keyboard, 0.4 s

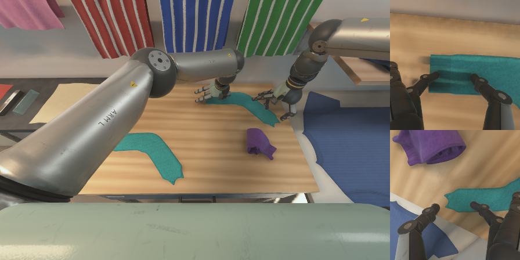R 346 497 408, 1 100 0, -63 1 78, 60, tips 0 -40 145, 23 103 129, 0 38 147, -23 102 129. L 108 567 565, -3 92 40, 100 2 3, 60, tips 0 40 145, 23 -103 129, 0 -38 146, -23 -101 130. Base. Head 0 57. Camera 1386, 0 84 54, 100 0 0

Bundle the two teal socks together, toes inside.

L> f3 s1
